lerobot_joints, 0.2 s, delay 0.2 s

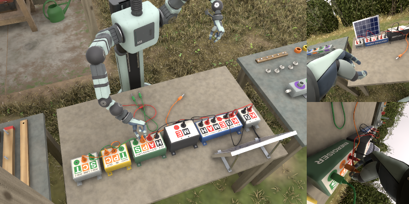R joints 124 31 -10 89 -41 2 -117, 619 -330 118, 73 -21 -65, 25 97 -3, 9, tips 13 23 104, 13 51 105, 6 38 53, -9 36 46. L joints 160 17 -73 126 -70 -22 -21, 347 373 254, 6 -54 -84, -99 -12 0, 14, tips 13 -21 104, 13 -58 105, 5 -37 62, -8 -34 56. Torso joints 714. Base. Camera 1137 -600 1238, -49 32 -81, 55 83 0
{"right_j1.pos": 124.2, "right_j2.pos": 31.3, "right_j3.pos": -10.1, "right_j4.pos": 89.3, "right_j5.pos": -40.9, "right_j6.pos": 2.2, "right_j7.pos": -117.1, "right_grip.pos": 11, "right_thumb_x.pos": 12.8, "right_thumb_y.pos": 23.3, "right_thumb_z.pos": 104.2, "right_index_x.pos": 12.9, "right_index_y.pos": 51.1, "right_index_z.pos": 105.5, "right_middle_x.pos": 5.7, "right_middle_y.pos": 38.2, "right_middle_z.pos": 53.0, "right_ring_x.pos": -8.8, "right_ring_y.pos": 36.0, "right_ring_z.pos": 46.3, "left_j1.pos": 159.8, "left_j2.pos": 16.9, "left_j3.pos": -72.8, "left_j4.pos": 126.2, "left_j5.pos": -70.2, "left_j6.pos": -22.2, "left_j7.pos": -20.8, "left_grip.pos": 18, "left_thumb_x.pos": 12.6, "left_thumb_y.pos": -20.7, "left_thumb_z.pos": 104.4, "left_index_x.pos": 12.7, "left_index_y.pos": -58.2, "left_index_z.pos": 105.1, "left_middle_x.pos": 5.3, "left_middle_y.pos": -36.8, "left_middle_z.pos": 62.4, "left_ring_x.pos": -8.4, "left_ring_y.pos": -33.6, "left_ring_z.pos": 55.6, "t1.pos": 714.1, "forward.pos": 0.0, "left.pos": 0.0, "turn_left.pos": 0.0}

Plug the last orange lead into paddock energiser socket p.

{"right_j1.pos": 128.9, "right_j2.pos": 24.6, "right_j3.pos": -12.0, "right_j4.pos": 92.6, "right_j5.pos": -32.1, "right_j6.pos": 2.6, "right_j7.pos": -117.1, "right_grip.pos": 16, "right_thumb_x.pos": 12.7, "right_thumb_y.pos": 22.1, "right_thumb_z.pos": 104.1, "right_index_x.pos": 12.8, "right_index_y.pos": 57.8, "right_index_z.pos": 105.2, "right_middle_x.pos": 5.7, "right_middle_y.pos": 37.6, "right_middle_z.pos": 57.7, "right_ring_x.pos": -8.8, "right_ring_y.pos": 34.1, "right_ring_z.pos": 53.6, "left_j1.pos": 160.0, "left_j2.pos": 16.7, "left_j3.pos": -72.8, "left_j4.pos": 126.2, "left_j5.pos": -70.3, "left_j6.pos": -22.4, "left_j7.pos": -20.6, "left_grip.pos": 18, "left_thumb_x.pos": 13.0, "left_thumb_y.pos": -20.4, "left_thumb_z.pos": 104.4, "left_index_x.pos": 12.6, "left_index_y.pos": -57.9, "left_index_z.pos": 105.0, "left_middle_x.pos": 5.3, "left_middle_y.pos": -36.8, "left_middle_z.pos": 62.2, "left_ring_x.pos": -8.4, "left_ring_y.pos": -33.6, "left_ring_z.pos": 55.4, "t1.pos": 712.4, "forward.pos": 0.0, "left.pos": 0.2, "turn_left.pos": 0.0}
